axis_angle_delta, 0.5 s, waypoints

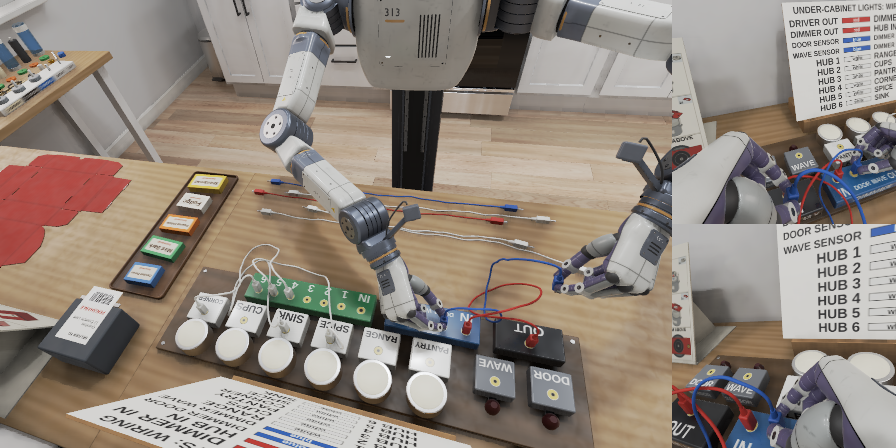R 699 126 867, 2 74 -67, 100 -1 1, 1, tips 16 36 124, 16 58 125, 6 45 62, -10 43 56, -22 42 51. L 646 298 961, -1 -57 -82, -100 2 0, 1, tips 15 -36 124, 16 -58 125, 6 -45 62, -10 -43 55, -22 -42 51. Base. Camera 1011 91 1485, -61 -25 -75, -25 96 -12

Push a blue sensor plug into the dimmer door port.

right position: 0.0 0.0 -1.7; rotation: -0.87 0.38 0.32 0.1; gripper: 0.0; thumb: 0.2 2.2 -0.9; index: 0.4 -2.2 -1.0; middle: 0.0 -0.1 0.0; ring: 0.0 0.0 0.0; little: 0.0 0.0 0.0
left position: 0.1 0.0 0.0; gripper: 0.0; thumb: 0.3 -1.7 -0.6; index: 0.3 1.7 -0.7; ring: 0.0 0.0 0.0; little: 0.0 0.0 0.0
base: 0.0 0.0 0.0
